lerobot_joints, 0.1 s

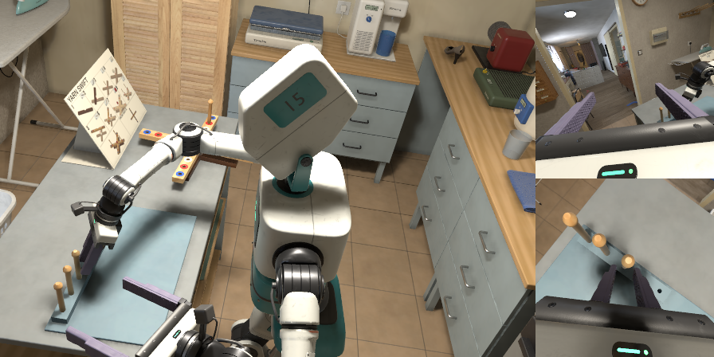R joints 88 11 -88 78 -108 75 46, 587 25 78, 36 15 -92, 39 -92 0, 36. L joints -5 56 64 123 -77 69 -16, 417 404 406, 90 -43 -7, -44 -89 -10, 128. Torso joints 355. Base. Camera 223 953 1151, -7 -79 -61, -99 -1 13
{"right_j1.pos": 88.3, "right_j2.pos": 11.4, "right_j3.pos": -88.0, "right_j4.pos": 78.1, "right_j5.pos": -107.9, "right_j6.pos": 74.8, "right_j7.pos": 45.5, "right_grip.pos": 28, "left_j1.pos": -5.4, "left_j2.pos": 55.7, "left_j3.pos": 63.7, "left_j4.pos": 123.5, "left_j5.pos": -77.5, "left_j6.pos": 68.8, "left_j7.pos": -15.9, "left_grip.pos": 100, "t1.pos": 354.7, "forward.pos": 0.0, "left.pos": 0.0, "turn_left.pos": 0.0}

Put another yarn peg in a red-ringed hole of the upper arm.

{"right_j1.pos": 87.2, "right_j2.pos": 9.8, "right_j3.pos": -88.5, "right_j4.pos": 74.7, "right_j5.pos": -108.5, "right_j6.pos": 73.3, "right_j7.pos": 44.1, "right_grip.pos": 28, "left_j1.pos": -5.4, "left_j2.pos": 55.7, "left_j3.pos": 63.8, "left_j4.pos": 123.5, "left_j5.pos": -77.5, "left_j6.pos": 68.8, "left_j7.pos": -15.9, "left_grip.pos": 100, "t1.pos": 354.7, "forward.pos": 0.0, "left.pos": 0.0, "turn_left.pos": 0.0}
